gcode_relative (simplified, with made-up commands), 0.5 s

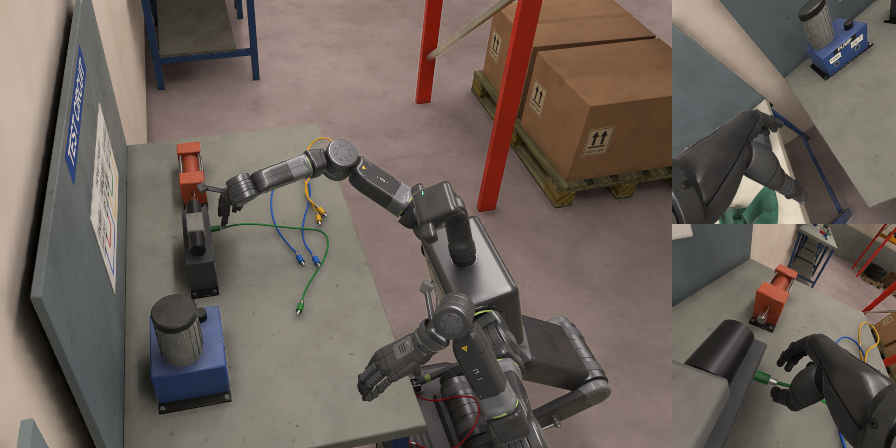R 676 -418 935, 27 0 -96, -7 -100 -2, 31, tips 15 23 125, 24 70 126, 6 70 125, -10 40 66, -22 39 59. L 388 352 1116, 0 0 -100, -100 0 0, 96, tips 15 12 123, 21 -106 124, 4 -106 125, -13 -107 122, -28 -104 102. Base. Camera 676 1102 2264, -16 -72 -67, -98 21 1

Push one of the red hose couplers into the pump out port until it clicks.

T1 G91 G1 X-85.3 Y21.3 Z72.3 A8.1 B1.0 C15.9 S31.5
T2 G91 G1 X-0.2 Y-0.3 Z0.2
